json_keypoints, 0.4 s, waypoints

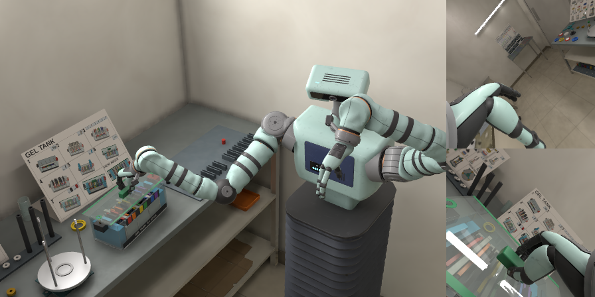R 496 -603 1018, 2 -12 -99, 12 -98 12, 17, tips 13 22 104, 19 51 105, 3 53 105. L 454 188 1352, 0 0 -100, -100 0 0, 81, tips 13 10 103, 18 -89 104, 3 -90 105. Base. Camera 1498 713 2203, -64 -54 -54, -62 78 -4
{"right": {"points": [494.2, -588.8, 1137.4, 494.0, -585.1, 1016.0, 498.7, -621.8, 1020.6], "thumb": [13.1, 22.2, 104.1], "index": [18.7, 51.3, 105.3], "middle": [3.2, 52.8, 104.9]}, "left": {"points": [454.1, 187.6, 1471.7, 404.0, 187.8, 1351.6, 504.6, 187.8, 1351.8], "thumb": [12.7, 10.3, 103.3], "index": [17.8, -89.0, 104.3], "middle": [3.5, -89.5, 105.2]}, "base": [0.0, 0.0, 0.000]}

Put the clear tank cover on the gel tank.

{"right": {"points": [494.1, -588.8, 1127.4, 494.9, -592.3, 1006.9, 497.8, -614.6, 1009.7], "thumb": [15.4, 39.1, 98.7], "index": [17.5, 40.0, 101.3], "middle": [3.5, 49.6, 103.6]}, "left": {"points": [454.4, 187.7, 1471.7, 404.0, 187.5, 1351.8, 504.6, 187.6, 1351.7]}, "base": [-0.2, -0.3, 0.000]}
